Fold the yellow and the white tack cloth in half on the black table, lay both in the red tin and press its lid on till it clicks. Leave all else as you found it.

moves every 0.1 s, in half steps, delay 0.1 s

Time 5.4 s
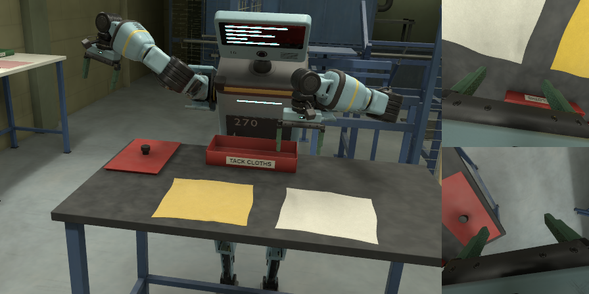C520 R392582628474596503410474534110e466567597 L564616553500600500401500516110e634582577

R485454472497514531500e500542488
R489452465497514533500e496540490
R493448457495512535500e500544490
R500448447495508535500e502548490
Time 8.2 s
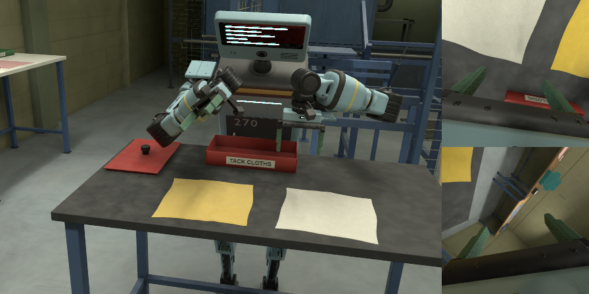C520 R486588526459540418562446443110e455614598 L564616553500600500401500516110e634582577

R487568492536502484500e472468504
R477564497533508479500e471470507
R472558502533514477500e473466506
R469552507531518475500e475466506
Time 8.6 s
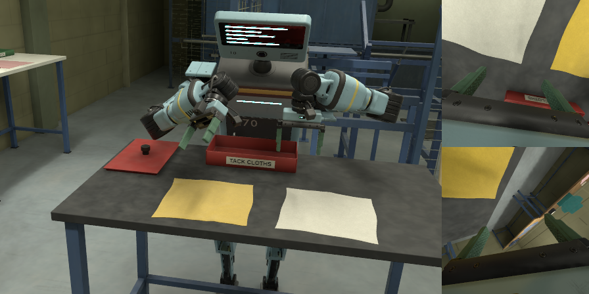C520 R485604524465564432557457430110e450608599 L564616553500600500401500516110e634582577

R468544513529520475500e475470508
R466538517527522476500e477470508
R467532519527524476500e481474507
R469528519525524478500e483474507
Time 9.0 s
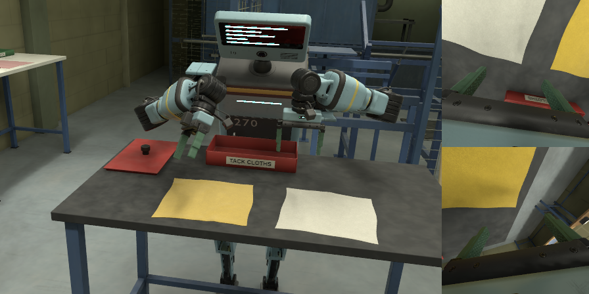C520 R478614527470583453538465414110e444601601 L564616553500600500401500516110e634582577

R473522520523524478500e481474509
R475516522521524479500e483478509
R475512522519524479500e481480511
R479508520517522481500e485478508
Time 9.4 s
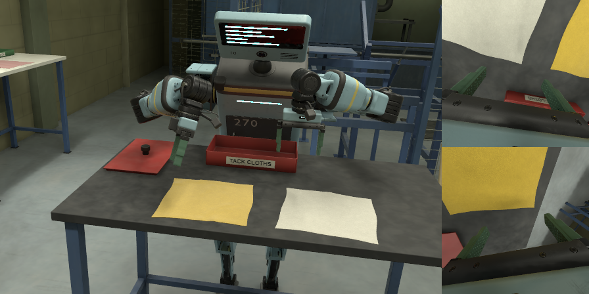C520 R472619531477594473517477404110e441596602 L564616553500600500401500516110e634582577

R481506519516522483500e487482508
R485502519514522484500e487482508
R484502517514520484500e489488508
R486500514512516486500e489486508
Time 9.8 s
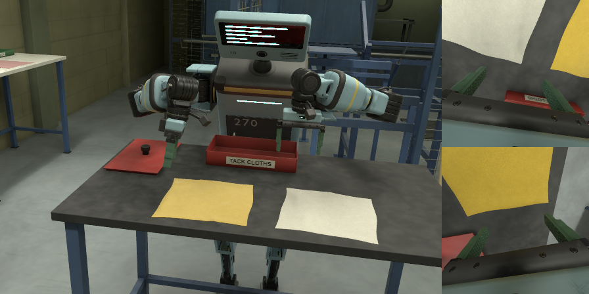C520 R468620535487598488498487401110e437592604 L564616553500600500401500516110e634582577

R490498512510514488500e491486507
R490498512509514491500e493490505
R491496509507512491500e493492505
R493498507505510493500e495498505
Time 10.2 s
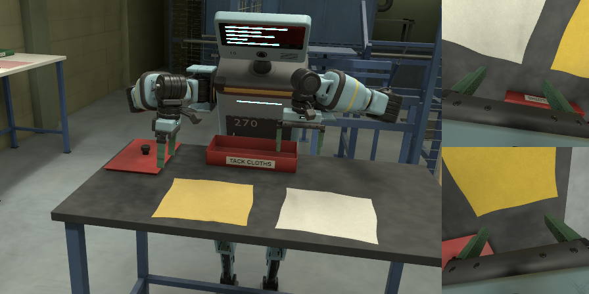C520 R465620538495600497485496401110e436589606 L564616553500600500401500516110e634582577

R497498505503508493500e496498503
R499498504503504495500
hold
R500498500500500500500
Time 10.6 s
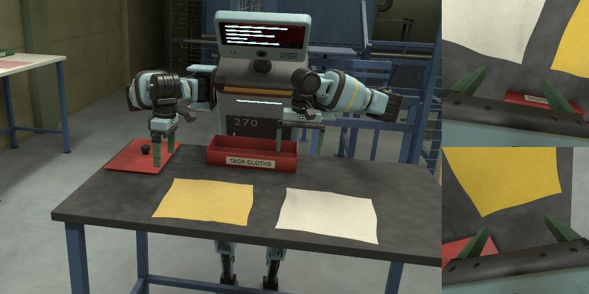C520 R464620539500600500479500402110e435589606 L564616553500600500401500516110e634582577

hold
hold
R502504498 L491504493500490500500e492490499
R502508498500498500500e500492500 L482506487500478500500e486478500
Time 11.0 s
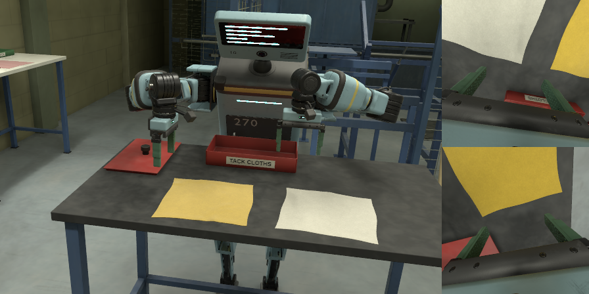C520 R464619539500600500479500402110e435589606 L564616553500600500401500516110e634582577

R503512495e498488502 L473510482500470500500e477480495
R503510495500498500497e500492500 L466510479500466500497e470494490
R503514495500498500500e503498495 L462514476500462500500
R503512493500498500491e504502497 L461514472500462500490
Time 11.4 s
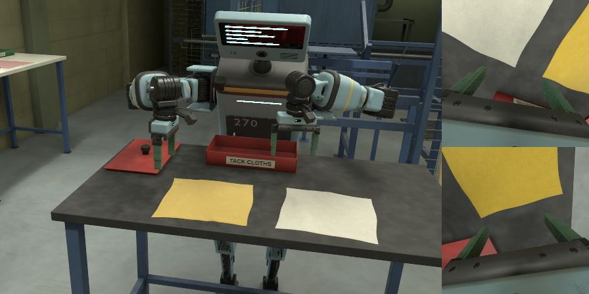C520 R465621539500600500480500402107e435587606 L559618550500600501400501495108e629579576

R501510496500498500500 L466514475500462500500
R504506497500498500490 L471510480498462500490
R502506498 L473510482498462500500
R502506498500498500491 L473510480500462500491
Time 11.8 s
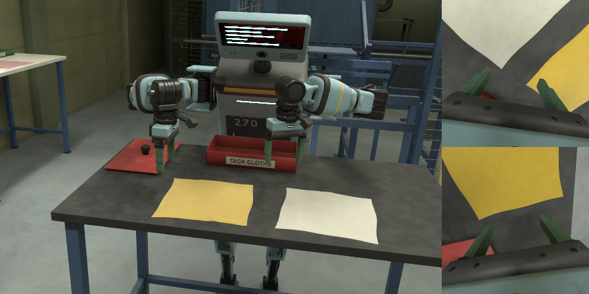C520 R465623538500600500482500402088e435588606 L551621545501600501406501467088e621580574

R502506498 L471512480500464502500
R502506498500498500491 L469512481500464500491
R502506498 L470512478500462500500
R502506498500500500490 L468512479500462500490
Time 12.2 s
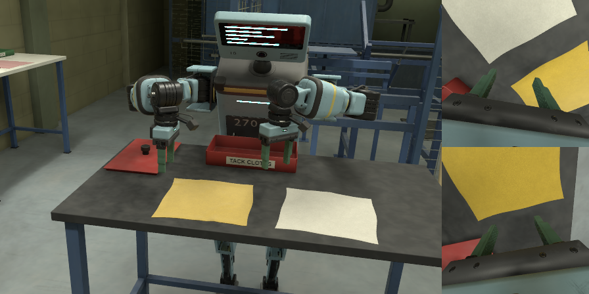C520 R466625537500600500483500401070e436588605 L545623540500600501418501442070e614580573

R501506496 L470512478498462500500
R501506496500498500491 L471510480498464500491
R502506498 L473510482500464500500
R502506498 L473510482500464500497
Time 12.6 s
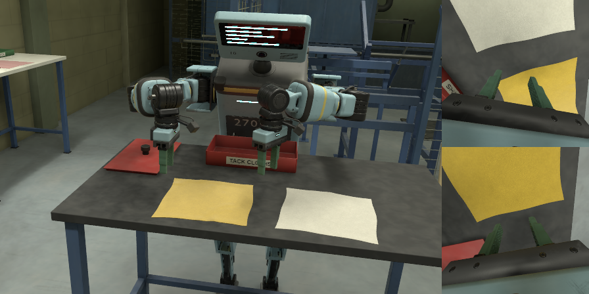C520 R466626536500600500484500401051e436589605 L538625536500600500438500422051e606581573

R503508495500498500500 L468512479500462500500
R503510495 L463514473498462500500
R503512495500498500500 L461514474498462500500
R503514495500498500503 L464512477500464500500
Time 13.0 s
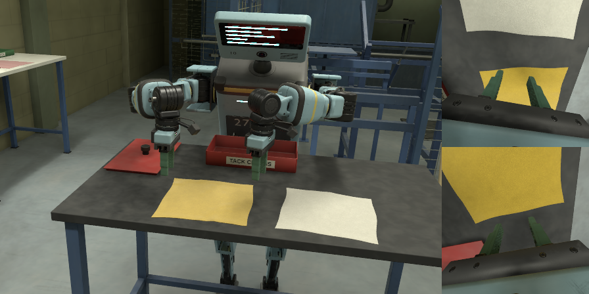C520 R467628536500600500485500401051e437590605 L532628531500600500462500407048e596582573

R505512495500498500500 L471510480500468500500
R503508495500498500494 L479510485500476500500
R502504498 L489506492500486500500
hold
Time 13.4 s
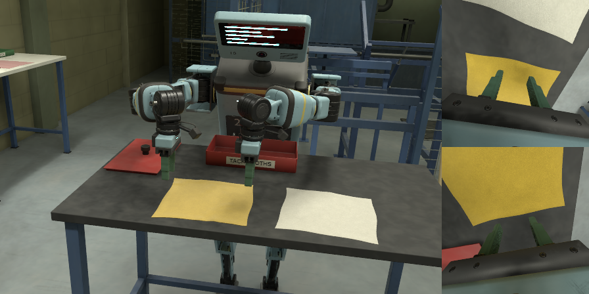C520 R468630535500600500487500401054e438591604 L525630527500600501485501401048e585583575

R500500500500500500504
hold
hold
hold
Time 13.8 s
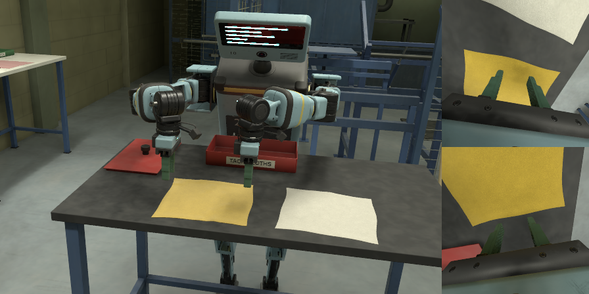C520 R468630535500600500487500401048e438591604 L525630527500600501487501401048e584583576

R504534501498498500500 L502534502498500500500
R507566503 L503568504
R507576503 L502576502
R504560501 L500560500500498502500
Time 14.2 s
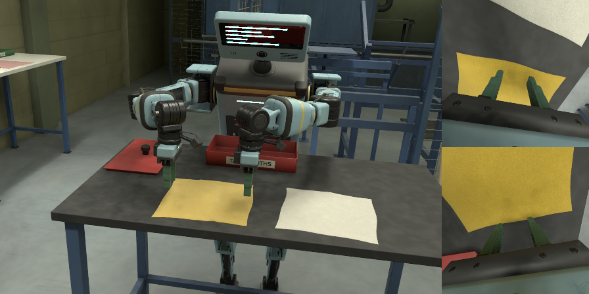C520 R468639535500600500487500401048e437595604 L525640527500600500487500401048e586587575

R502544502 L500544502
R500530500 L502530502
R502514500 L500514500
hold
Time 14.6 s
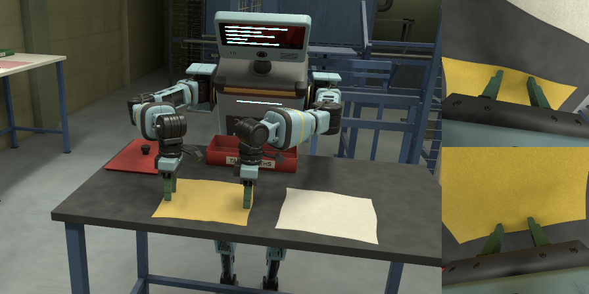C520 R469647535500600500487500401048e437600605 L525648527499600500488500401048e588592574

hold
L500506500
R500508500
R500508500502498500492 L500506500500500500492
R500508500502500500500 L500508500
R500506500500502500490 L502508500500502500490
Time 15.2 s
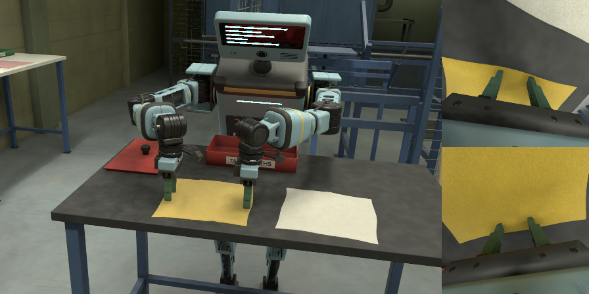C520 R469647535500600500488500401047e437600605 L525648527499600499488499401048e588592574

R500506498 L502508498500500500494
R499506496500500500490 L501508496500500500490
R500508498500498500490
R500508498500500500492 L499506496500500500490
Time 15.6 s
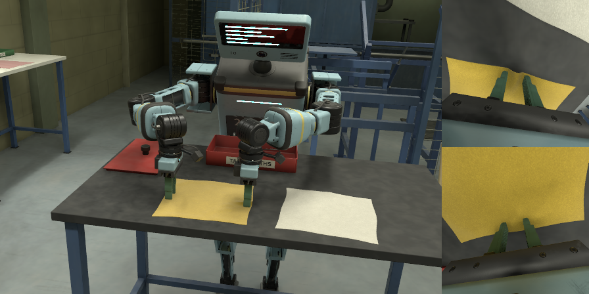C520 R469647536500600501487500401029e437600605 L525648528499600500487499401030e588592574

L500508498500500498490
R499506496500500500490 L500508498500500498490
R500506498500500500490 L500508498500500500500
R500508498500500500495 L502508498500500500495
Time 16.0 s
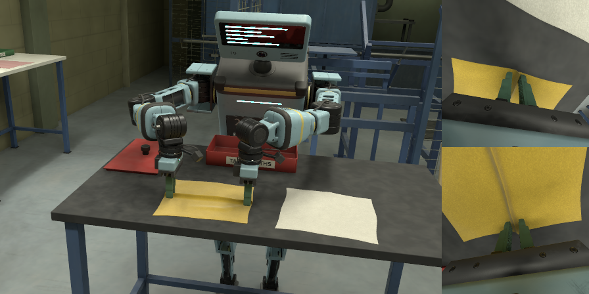C520 R469647535500600501488500401013e437600605 L525648528500600499487499401012e587592574

hold
hold
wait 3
R500504498 L502504498
R500500498 L502500498
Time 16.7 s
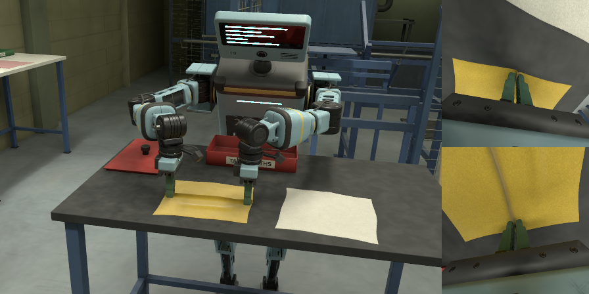C520 R469647535500600500488500401006e437600605 L525648528500600499487499401006e588592574

R500496498500500500495 L500496498500500500495
R500488498 L500488498
R500472498496500501500 L499470496498500500500
R499454494492500501500 L499452492494500501500
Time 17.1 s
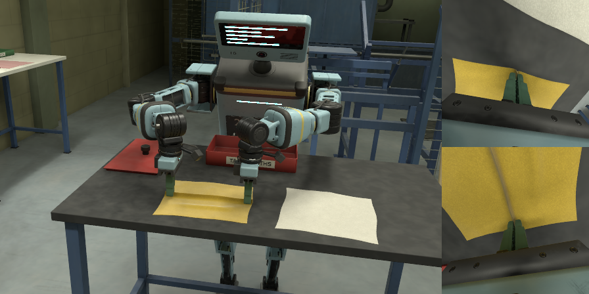C520 R469646535500600500488500401002e437600605 L525646527500600499487499401002e588592574

R497430482486500502500 L497432482488500502500
R495412470480500501500 L498412472482500503500
R496402462478500501500 L496402464478500501500
R496400460476500504500e510448496 L496402460476500502500
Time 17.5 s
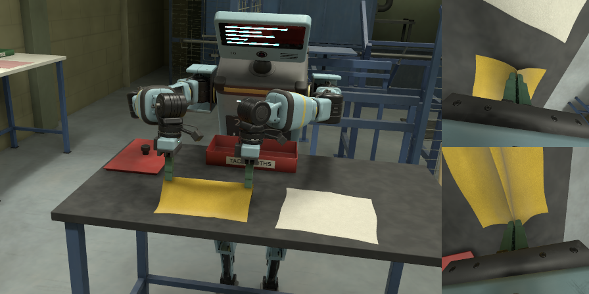C520 R468630530499599489488489401002e437594605 L525630522498599489487489401002e588584575

R497416468478500503500e504452501 L497418466478500503500
R498444484482500503500e495474507 L497444482482500503500
R501490518494500501500 L503488518494500501500
R506528554506500499500 L507524556506500499500
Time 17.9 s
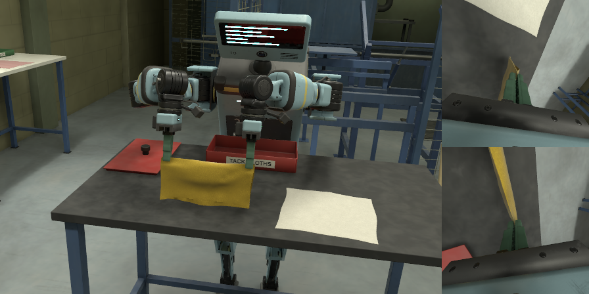C520 R468614525497597475488475404002e438585605 L524614517497597475488475404002e587575576

R510546577516500498500 L510544577516500498500
R509538586518500497500 L511536585518500497500
R510540590520500497500e466520526 L512540589520500497500
R512548591520500497500e466522528 L510548592522500497500
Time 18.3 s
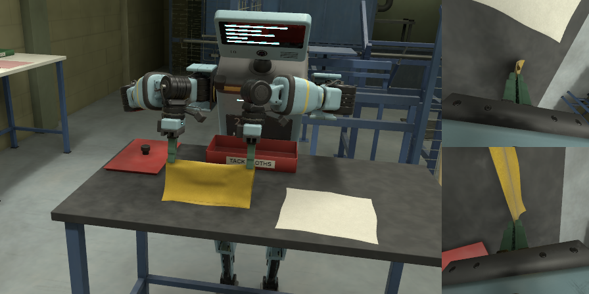C520 R470623542498599484488484402002e430590610 L526623534498599485487485402002e596577574

R512560591522500497500e466530530 L510560590522500497500
R510568588522500497500e470534529 L512566587520500497500
R510568575 L510568575514500498500
R509562559506500499515 L507562560506500499515
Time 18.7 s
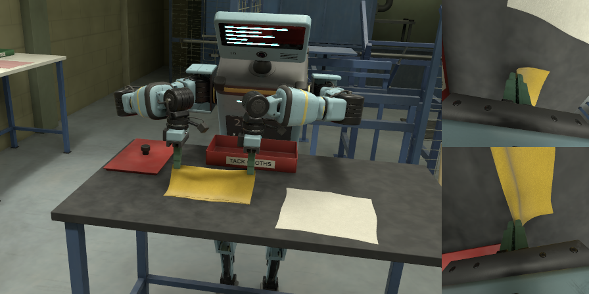C520 R472635560500600498488498401002e422596616 L528635553500600499487499401002e603584572

R505548544 L505548544
R502528528 L502526528
R502512514502500500500 L502512514
hold
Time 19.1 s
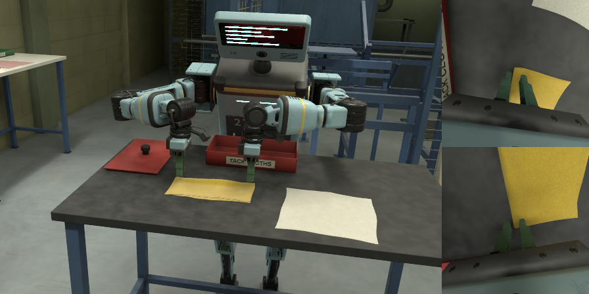C520 R473644569500600499488499401017e418601621 L529644561500600500487500401017e606589572

hold
hold
hold
hold
R502490512 L500492512
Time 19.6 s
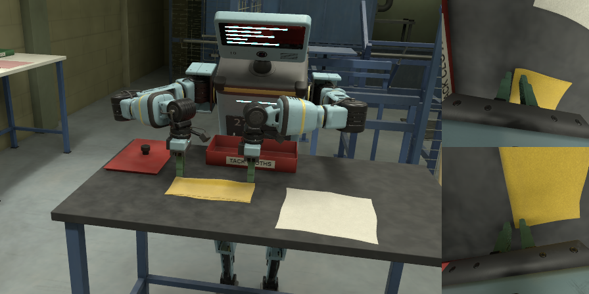C520 R473644569500600500488500401017e418602621 L530644561500600500487500401017e607590572

R507478519 L505480519
R527462504500502500500 L524462500
R551454478500504500506 L548454472502502500505
R574466458500504500500e555466441 L571466450502504500500e560480507
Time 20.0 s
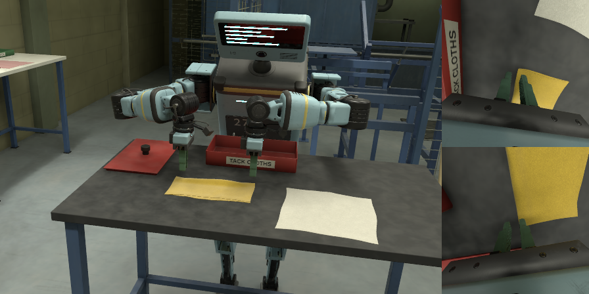C520 R477638570500600500487500401019e419600620 L533638562500600500487500401018e609587572

R585482450500504500507e567460437 L582484443500506500508
R587490450500506500500e574472440 L588492442500506500500
R586492452498506500506e577486446 L588492440500506500506
R585492450498506500500e583490449 L588494440500504500500
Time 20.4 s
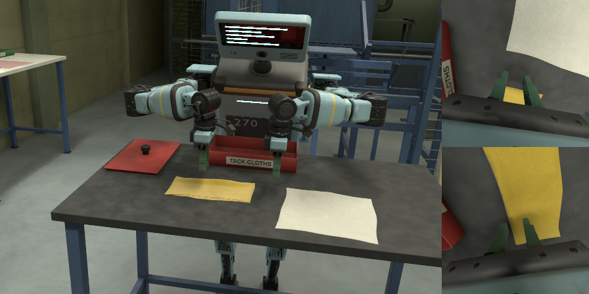C520 R495634560500600501483501401036e433593607 L551634550500600501483501401036e622585574

R585494450500506500507e586490454 L588494440500504500507
R586494452500506500500 L588494440500506500500
R586492452498506498505 L586492440500506500505
R585492450498506498500 L586494442500506500500
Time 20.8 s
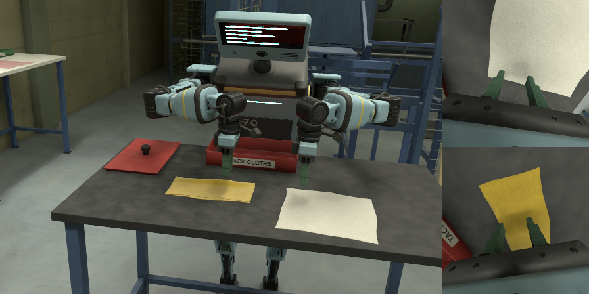C520 R513633550500600501479501402048e451591597 L569633536499600501479501402048e634585577

R585492450498504500500 L584492442500506500500
R576492458498504500500 L575494450
R561494466 L559496460498502498500
R533496481 L533498477498502498500
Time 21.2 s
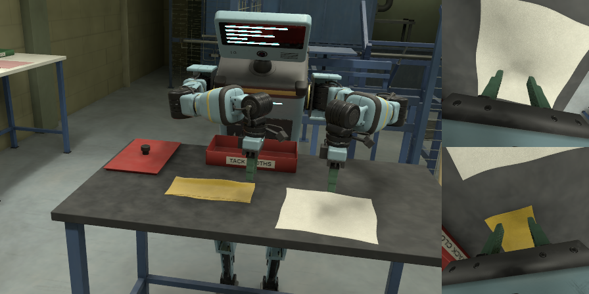C520 R531631540500600500475500403048e473589592 L586632525499600501476501403048e640586579

hold
R498500498500502500500
hold
R500500500500500500500
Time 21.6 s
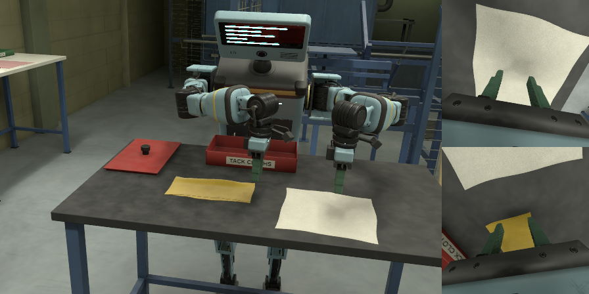C520 R533631538500600500474500403048e479588592 L589631523500600500475500403048e641586580

hold
B501504500
R500500500 B504511500
B507520499
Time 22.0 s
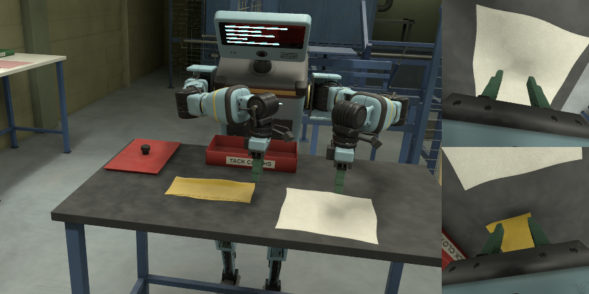C520 R534631538500600500475500403048e480588591 L589631523500600500475500403048e641586579

B510526499
B512530499
B512532499
B512531498
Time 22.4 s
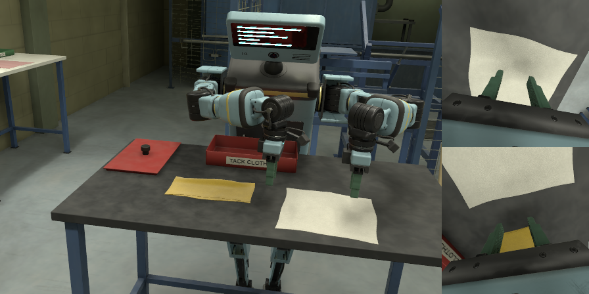C520 R544631532500600500474500403048e489588586 L600631516500600500475500403048e651586574

B511528499
B509523499
B506517499
B503509499
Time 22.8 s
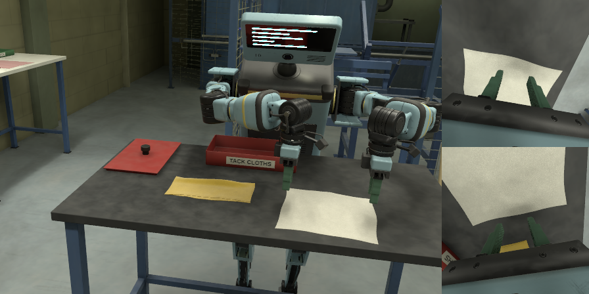C520 R555631525500600500474500403048e500588580 L610632510500600500474500403048e662586567

hold
hold
hold
hold
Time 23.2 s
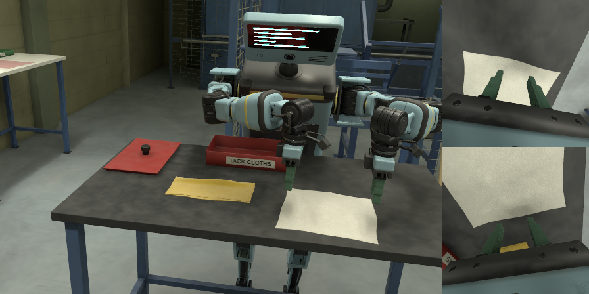C520 R555631525500600500474500403048e502588579 L611631509500600500474500403048e663586566

L502500500
hold
hold
hold
R500506500 L500506500
